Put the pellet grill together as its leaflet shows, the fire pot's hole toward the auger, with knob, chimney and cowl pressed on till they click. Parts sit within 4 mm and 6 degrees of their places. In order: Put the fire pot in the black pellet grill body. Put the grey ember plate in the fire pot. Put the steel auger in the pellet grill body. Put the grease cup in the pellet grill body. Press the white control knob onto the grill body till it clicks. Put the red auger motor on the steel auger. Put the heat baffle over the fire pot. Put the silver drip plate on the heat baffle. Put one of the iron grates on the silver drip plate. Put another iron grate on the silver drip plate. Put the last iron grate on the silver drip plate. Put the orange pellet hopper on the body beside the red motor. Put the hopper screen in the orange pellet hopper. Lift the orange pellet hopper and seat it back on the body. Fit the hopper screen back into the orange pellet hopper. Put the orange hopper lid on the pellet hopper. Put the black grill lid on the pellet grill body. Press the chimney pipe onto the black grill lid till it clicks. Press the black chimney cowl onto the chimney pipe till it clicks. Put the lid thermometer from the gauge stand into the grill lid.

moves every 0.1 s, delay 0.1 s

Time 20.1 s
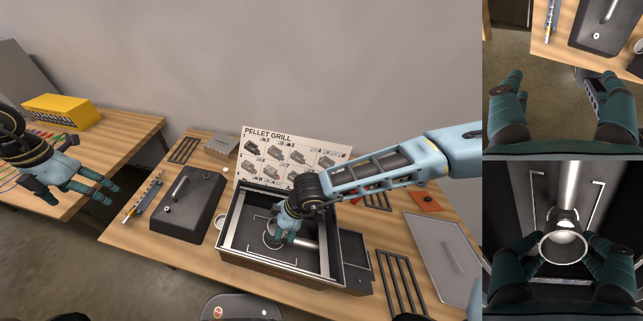C547 R527634305483599502487499401055t519465631i519536631m481536631r481467631e595531292 L401589310500600500600500499112t519566631i519434631m481434631r481566631e370552242 E500547

R501507499i502473494m502474494r502524494
R501507499i502473494m502474493r502524494
R501507499i502474494m502474493r502524494
R501507499i502474494m502474493r502524494
R500507499i502474494m502474494r502524494
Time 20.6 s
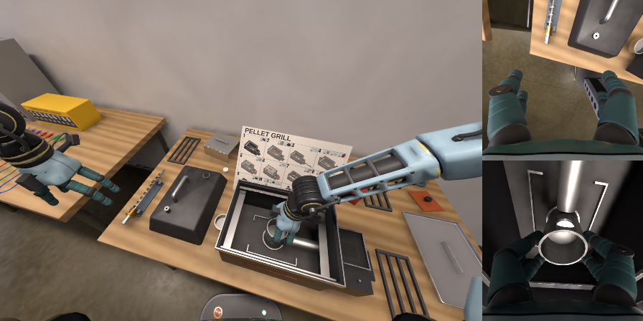C547 R527637305483599501487499401056t519465631i519536631m481535631r481466631e594533293 L401589310500600500600500499112t519566631i519434631m481434631r481566631e370552242 E500547

R500507499i502474494m502474494r502524494
R501507499i502474494m502474493r502524494e493501504
R501506499i502474494m502474493r502524494e493499504
R502505499i502474494m502474493r502524494e494498503
Ri502474494m502474494r502524494
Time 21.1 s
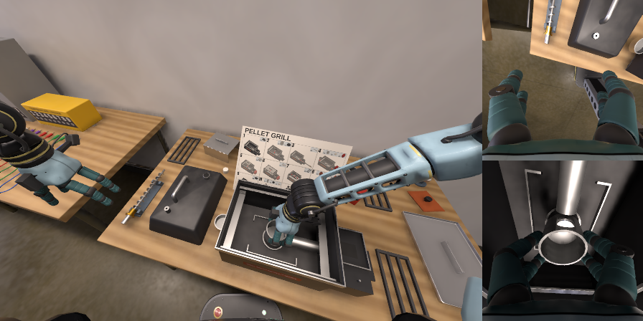C547 R527640305483599502487499401056t519465631i519536631m481535631r481466631e592533294 L401589310500600500600500499112t519566631i519434631m481434631r481566631e370552242 E500547

Ri502474494m502474494r502524494
Ri502474494m502474493r502524494
Ri502474494m502474493r502524494
Ri502474494m502474493r502524494
Ri502474494m502474493r502524494
Ri502474494m502474493r502524494
Ri502474494m502474493r502524494
Ri502474494m502474493r502524494
R501498498i502474494m502474493r502524494
R501495498i502474494m502474493r502524494
R501493498i502474494m502474493r502524494
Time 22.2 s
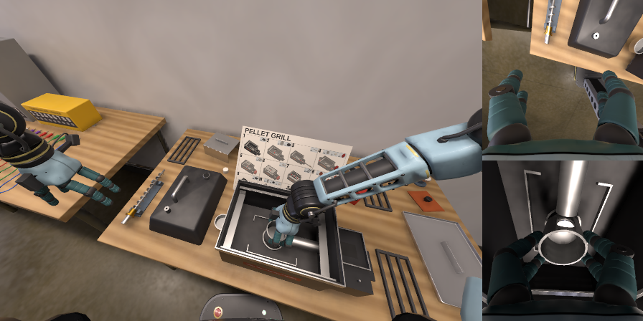C547 R528640305483599502487499401056t519465631i519536631m481535631r481466631e592533294 L401589310500600500600500499112t519566631i519434631m481434631r481566631e370552242 E500547

R500491499i502474494m502474493r502524494
R500491499i502474494m502474493r502524494
Ri502474494m502474493r502524494
R501496499i502474494m502474493r502524494
Ri502474494m502474493r502524494
